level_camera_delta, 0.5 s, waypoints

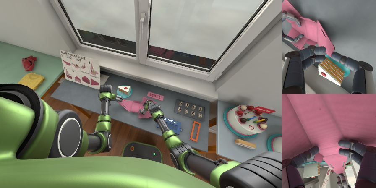R 9 952 388, -52 85 12, -36 -9 -93, 44, tips 0 -32 130, 12 30 131, -12 30 130. L -189 882 430, 51 86 6, -85 50 18, 12, tips 0 14 127, 12 -15 130, -12 -15 131. Base. Camera 960, 0 87 49, 100 0 0

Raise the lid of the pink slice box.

R500510498496499500511t500489504i500500500m500500500 L555466491520489498496t500502502i500505500m500504500 B500500500
